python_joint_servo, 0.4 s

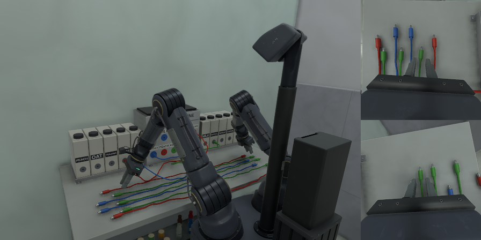R joints -34 52 -72 98 3 41 73, 457 -428 57, -4 -50 -87, -100 7 0, 24. L joints -8 28 -17 106 -56 52 114, 455 382 58, 6 50 -87, 99 -11 0, 24. Torso joints 427. Base. Camera -468 657 632, 82 -50 -27, -52 -86 3
right.servo_j([-0.591, 0.905, -1.265, 1.715, 0.045, 0.714, 1.274])
right.gripper.move(0.024)
left.servo_j([-0.132, 0.482, -0.303, 1.841, -0.978, 0.908, 1.985])
left.gripper.move(0.024)
torso.move(0.427)
base.move(0.000, 0.000, 0.000)

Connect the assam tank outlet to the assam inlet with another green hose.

right.servo_j([-0.481, 0.951, -1.200, 1.716, 0.070, 0.616, 1.258])
left.servo_j([-0.071, 0.565, -0.340, 1.840, -1.031, 0.786, 2.019])
